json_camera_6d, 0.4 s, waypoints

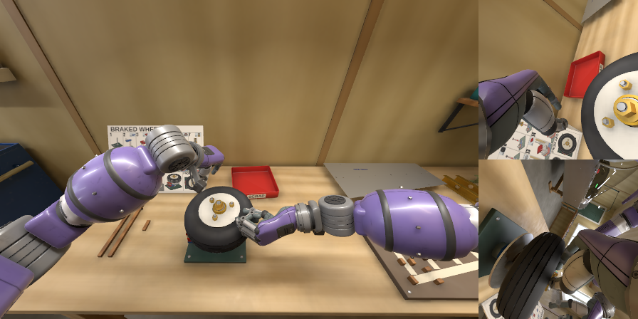R 10 153 432, -72 -17 67, -65 51 -57, 8, tips 15 30 124, 15 63 125, 7 44 74, -10 41 66. L -94 48 507, -23 57 79, -65 52 -56, 9, tips 15 -29 124, 15 -64 125, 6 -43 74, -10 -40 66. Base. Head 0 34. Camera 1358, 0 -83 -56
{"right": {"position": [0.010, 0.153, 0.432], "rotation": [0.240, 0.845, 0.478, -0.650, 0.505, -0.568], "gripper": 0.008, "thumb": [0.015, 0.030, 0.124], "index": [0.015, 0.063, 0.125], "middle": [0.007, 0.044, 0.074], "ring": [-0.010, 0.041, 0.066]}, "left": {"position": [-0.094, 0.048, 0.507], "rotation": [0.727, 0.639, -0.251, -0.647, 0.516, -0.562], "gripper": 0.009, "thumb": [0.015, -0.029, 0.124], "index": [0.015, -0.064, 0.125], "middle": [0.006, -0.043, 0.074], "ring": [-0.010, -0.040, 0.066]}, "base": [0.000, 0.000, 0.000], "head": [0.001, 0.600]}

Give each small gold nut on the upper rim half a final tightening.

{"right": {"position": [0.002, 0.150, 0.426], "rotation": [0.217, 0.867, 0.449, -0.742, 0.445, -0.501], "gripper": 0.005, "thumb": [0.016, 0.030, 0.124], "index": [0.017, 0.056, 0.124], "middle": [0.007, 0.044, 0.074], "ring": [-0.010, 0.041, 0.065]}, "left": {"position": [-0.094, 0.048, 0.508], "rotation": [0.727, 0.639, -0.251, -0.647, 0.515, -0.563], "gripper": 0.009, "thumb": [0.015, -0.030, 0.124], "index": [0.015, -0.065, 0.125], "middle": [0.006, -0.043, 0.074], "ring": [-0.010, -0.040, 0.066]}, "base": [0.000, 0.000, 0.000], "head": [0.001, 0.600]}
